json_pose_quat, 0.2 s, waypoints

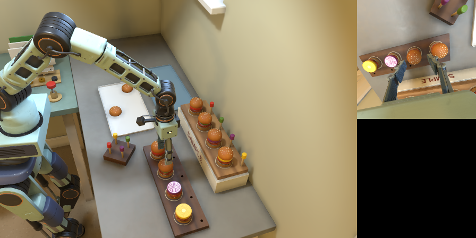R 539 -144 132, 1 0 -100, -21 98 0, 69. Base. Camera 426 -918 1044, 15 71 -69, 99 -16 4
{"arm": {"position": [0.539, -0.144, 0.132], "rotation": [0.004, -0.103, 0.995, -0.001], "gripper": 0.069}, "base": [0.000, 0.000, 0.000]}

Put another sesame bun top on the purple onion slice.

{"arm": {"position": [0.521, -0.105, 0.140], "rotation": [0.006, -0.104, 0.995, 0.001]}}
